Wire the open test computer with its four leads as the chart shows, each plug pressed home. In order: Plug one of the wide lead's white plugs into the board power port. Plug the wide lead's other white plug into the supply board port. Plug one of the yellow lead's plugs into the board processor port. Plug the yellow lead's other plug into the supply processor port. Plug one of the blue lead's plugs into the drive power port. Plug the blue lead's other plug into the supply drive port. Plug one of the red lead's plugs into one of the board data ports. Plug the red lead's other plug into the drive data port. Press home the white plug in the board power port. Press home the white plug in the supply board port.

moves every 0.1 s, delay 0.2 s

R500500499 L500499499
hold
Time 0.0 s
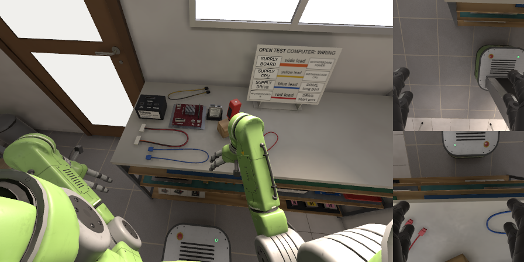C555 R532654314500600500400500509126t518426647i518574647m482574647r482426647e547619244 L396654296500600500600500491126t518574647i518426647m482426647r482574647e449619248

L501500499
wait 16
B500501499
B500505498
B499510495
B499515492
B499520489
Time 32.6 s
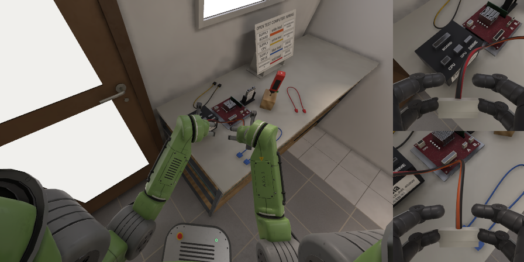C555 R550648349509579561599500486031t518477630i518523630m482531632r482469632e548624240 L502642356515574565598499479031t518523631i518476630m482469632r482531632e455625257

R493491505530498497500 L490496522527494496500
R493492505530498497500 L491497523528494497500
R494492505529499497500 L491498523528496497500
R494492506529499497500 L492498523528497498500
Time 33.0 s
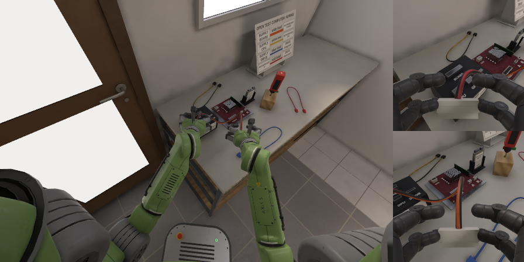C555 R547643352509549587599500489031t518477630i518523630m482531632r482469632e550631226 L498639366511545588599499488031t518523631i518476630m482468632r482531632e451633250

R494492506529499497500 L490498523528498498500
R493494506528500497500 L491497522527499498500
R493495505524500498500 L492497519523501498500
R493495506519499498500 L492496517518501499500
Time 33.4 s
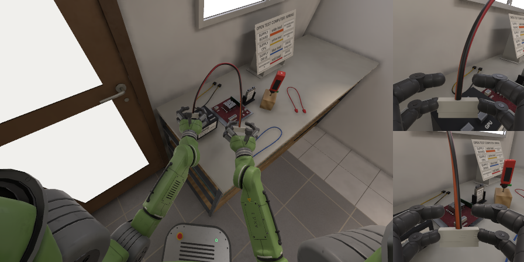C555 R545638355510512599599500490031t518477630i518523630m482531632r482469632e552637218 L494637376508509599600499492031t518523631i518476630m482468632r482531632e450640248

R494494507512499499500 L492496513510500500500
R494494507 L494495509
R497495503502500500500 L496496503
R499498500
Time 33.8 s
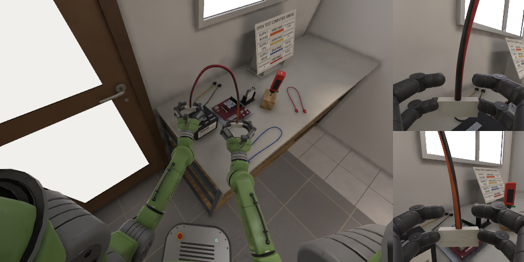C555 R542636357509489599600500491031t518477630i518523630m482531632r482469632e552645219 L491635382509488599600500491031t518523631i518476630m482468632r482531632e451646250

hold
hold
hold
hold
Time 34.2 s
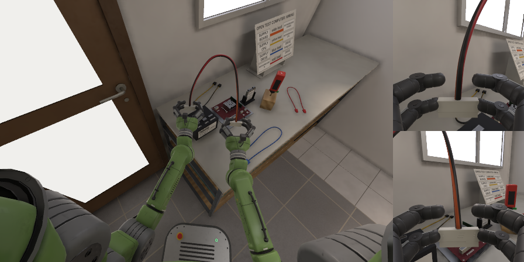C555 R541635358509488599600500491031t518477630i518523630m482531632r482469632e552646221 L490634383509488599600500491031t518523631i518476630m482468632r482531632e452646251

L500499500
hold
hold
L500499499
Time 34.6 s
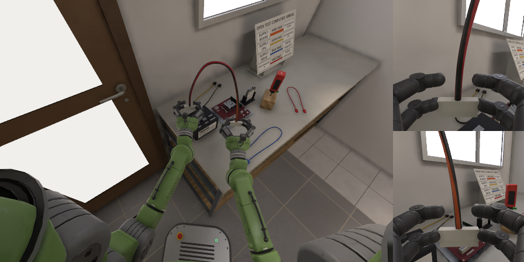C555 R541635358509488599600500491031t518477630i518523630m482531632r482469632e552646221 L490635383509488599600500491031t518523631i518476630m482468632r482531632e452646251

hold
hold
hold
hold
